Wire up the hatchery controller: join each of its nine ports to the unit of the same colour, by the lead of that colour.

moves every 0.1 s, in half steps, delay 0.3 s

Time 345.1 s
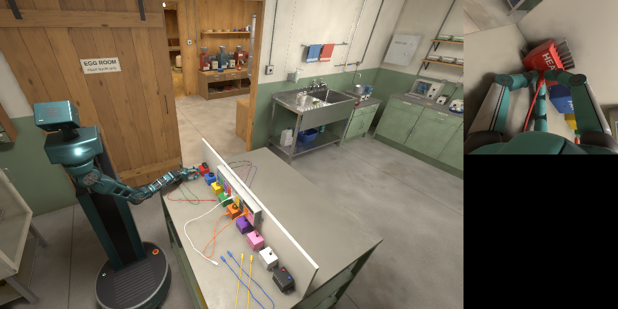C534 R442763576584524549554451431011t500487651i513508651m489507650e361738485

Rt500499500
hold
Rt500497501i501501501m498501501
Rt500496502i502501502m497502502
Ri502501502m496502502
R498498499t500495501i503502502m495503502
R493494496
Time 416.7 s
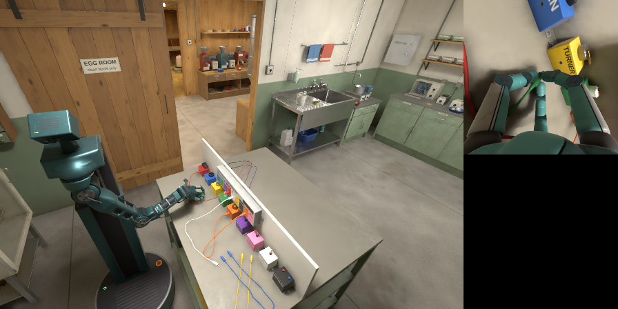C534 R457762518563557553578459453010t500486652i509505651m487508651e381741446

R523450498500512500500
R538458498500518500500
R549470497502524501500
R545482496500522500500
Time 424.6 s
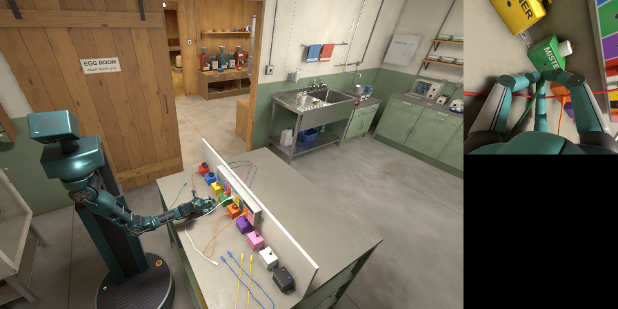C534 R478763494583532546556453432007t500490651i512507651m490506652e378744436

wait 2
R507500504
R512502508500502500500
R515502510
R515502513500502500500
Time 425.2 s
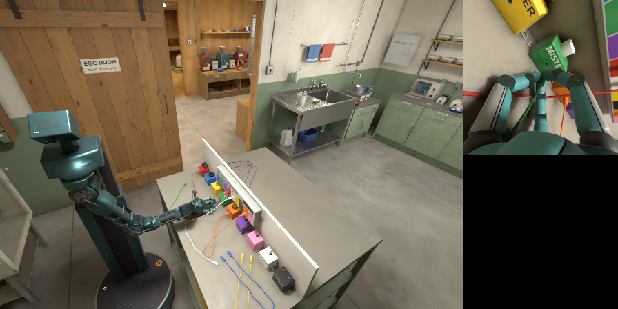C534 R478763495583532546556453432007t500490651i512507651m490506652e378744436

R517500511500502500500
R513500509
R512500508
R510500506
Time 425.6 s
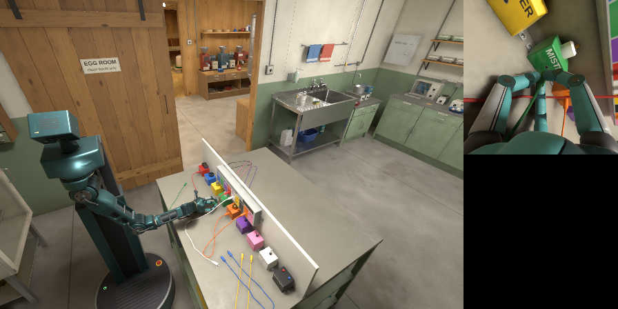C534 R482763497584531544554452431007t500490651i512507651m490506652e381742438

R509500505
R507500504t500522486i471483478m530483476
R507500504t500525482i468482473m533481471
Rt500528480i465480469m536479467
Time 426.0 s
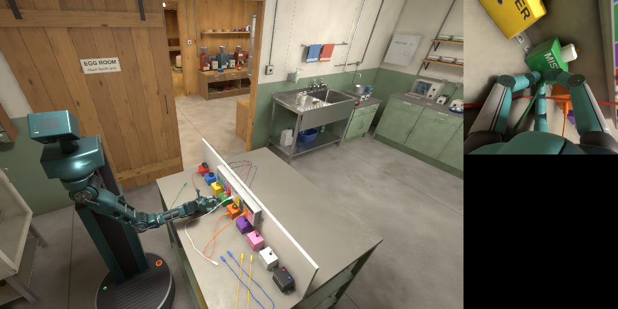C534 R484763498584532544554452431007t500490651i512507651m490506652e383741438

Rt500529479i464479467m537479465
hold
hold
R509502505
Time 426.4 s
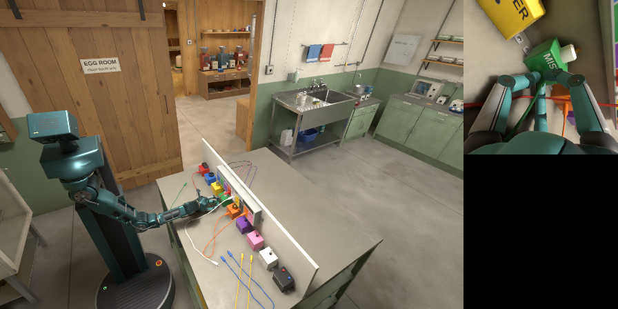C534 R484763498584532544554452431006t500491650i512507651m490506651e383741439

R512502508
hold
hold
hold
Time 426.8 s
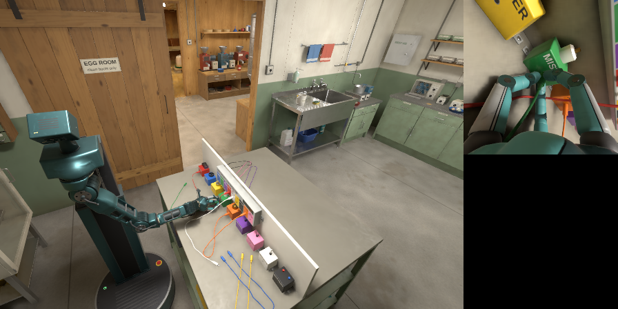C534 R485763499584531544554452431006t500491650i512507651m491505651e384741439

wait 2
R509502505501500498500
R512504505504500495500
R513504506502500494500
R515504507502500494500
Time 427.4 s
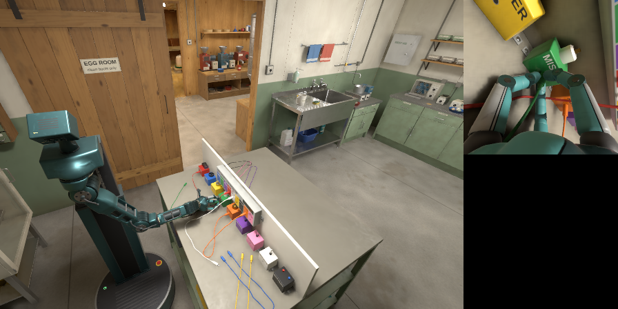C534 R485763499584531544554452431006t500491650i512507651m491505651e384740439

R516502509504500495500
R521502510504500495500
R524502512502498494500
R525502514
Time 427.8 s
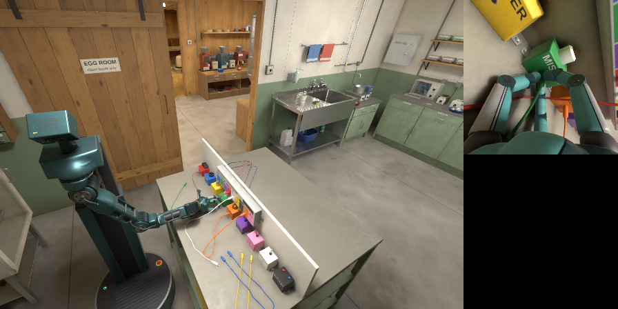C534 R486764499585526545552452429006t500491650i512507651m490505651e384741439

hold
hold
hold
hold
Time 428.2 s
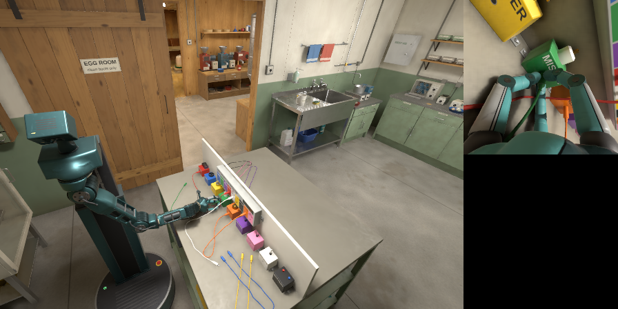C534 R486764499586524546551452429006t500492650i512507651m491505651e384740439

hold
R518500510501500498500
R509500505
R506500502
R503500503t500527480i464479468m536479466
R502500501t500519487i472484478m528484477
Rt500502497i489494494m509495494
Rt500490502i503502501m494504501
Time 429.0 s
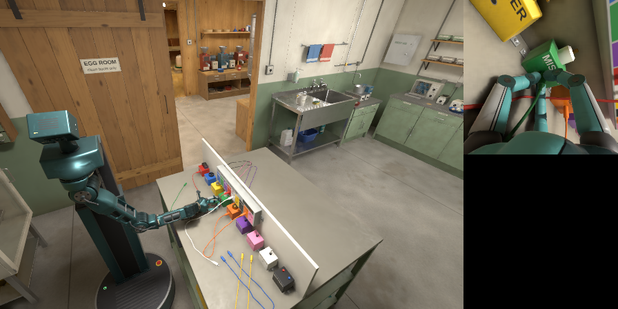C534 R486764499586523546551452429006t500492650i512507651m491505651e383741438

Rt500488503i505503502m491505502
Rt500488503i506503502m491505502
Rt500495501m493504501
Rt500500501m495503501
Rt500502500i505503501
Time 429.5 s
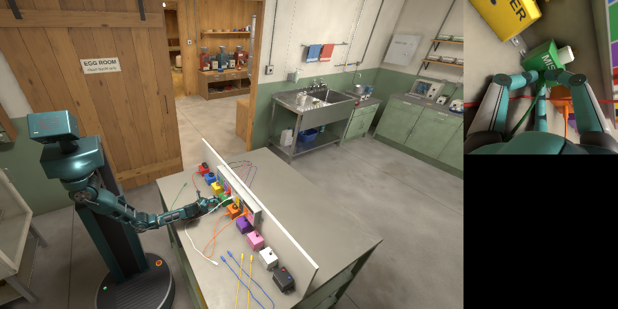C534 R486764499586523546551452429019t500481652i515509652m485509652e383741438

hold
hold
R495496496t500498500i506504502m495503501
R487492491
R473486485i503502501
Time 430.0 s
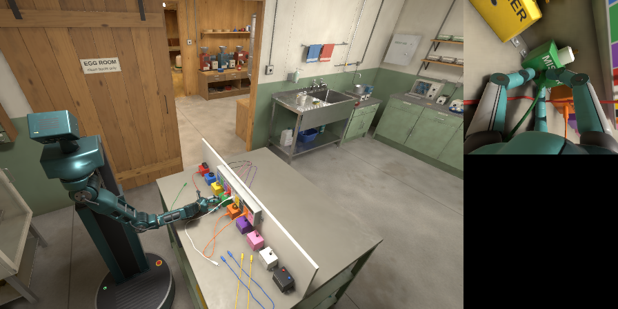C534 R486764499586523546551452429024t500480653i517510652m482511652e383741438

R462478480i499499500
R451474474i497499499m501499500
R444474470499500502500m503498499
R442472469496500505500
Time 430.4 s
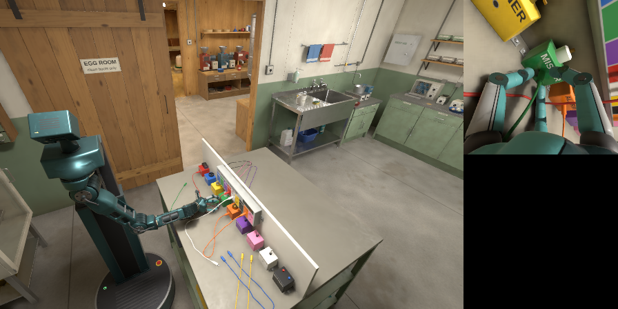C534 R482761497586523546551452429033t500478653i522513653m477513653e378744436

R444468470495500509500
R447462473491500516500
R451460474489498522500
R453460475486498525500
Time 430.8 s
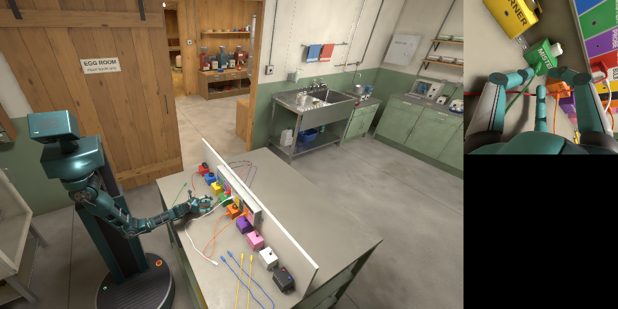C534 R470756491585526546552452430029t500478653i520511652m480512652e368748432

R454460477485498527500
R454464489485496527500
R451472508488490524500
R446486538491482513500
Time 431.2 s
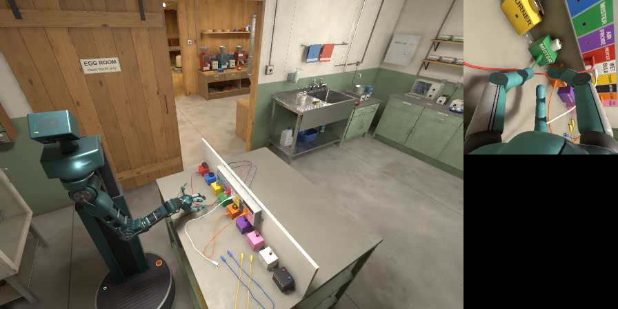C534 R459748485579543543560455434029t500478653i520511652m480512652e370748432

R443500564495476506500
R440508583497472503500
R439512590500470503500
R439514593502468501500
